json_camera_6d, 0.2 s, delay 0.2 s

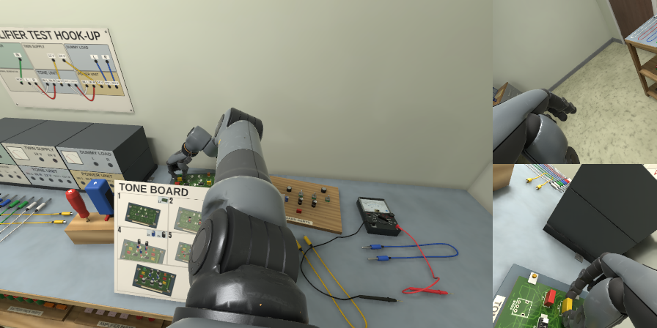R -280 52 911, 0 80 60, -97 -16 21, 4, tips 17 32 123, 25 60 125, 6 45 63, -14 43 56. L -531 338 -86, 0 81 58, 99 7 -10, 96, tips 17 13 122, 29 -106 123, 6 -107 125, -18 -107 121. Base. Head -83 35. Camera 609, 0 -81 -58
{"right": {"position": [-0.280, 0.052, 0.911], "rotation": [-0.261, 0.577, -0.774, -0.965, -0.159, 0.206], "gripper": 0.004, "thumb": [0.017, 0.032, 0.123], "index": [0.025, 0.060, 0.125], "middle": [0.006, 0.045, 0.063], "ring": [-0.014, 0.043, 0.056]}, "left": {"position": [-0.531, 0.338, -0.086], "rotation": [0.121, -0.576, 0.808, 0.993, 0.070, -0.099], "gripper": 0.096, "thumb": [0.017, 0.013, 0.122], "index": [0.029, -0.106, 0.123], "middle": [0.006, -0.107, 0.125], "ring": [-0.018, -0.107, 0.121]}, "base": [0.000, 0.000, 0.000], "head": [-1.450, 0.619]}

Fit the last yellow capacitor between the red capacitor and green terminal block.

{"right": {"position": [-0.280, 0.056, 0.914], "rotation": [-0.261, 0.577, -0.774, -0.965, -0.159, 0.207], "gripper": 0.000, "thumb": [0.020, 0.044, 0.120], "index": [0.024, 0.047, 0.120], "middle": [0.006, 0.045, 0.063], "ring": [-0.013, 0.043, 0.056]}, "left": {"position": [-0.531, 0.338, -0.087], "rotation": [0.121, -0.576, 0.808, 0.993, 0.070, -0.098], "gripper": 0.096, "thumb": [0.017, 0.013, 0.122], "index": [0.029, -0.106, 0.123], "middle": [0.006, -0.107, 0.125], "ring": [-0.018, -0.107, 0.121]}, "base": [0.000, 0.000, 0.000], "head": [-1.447, 0.619]}
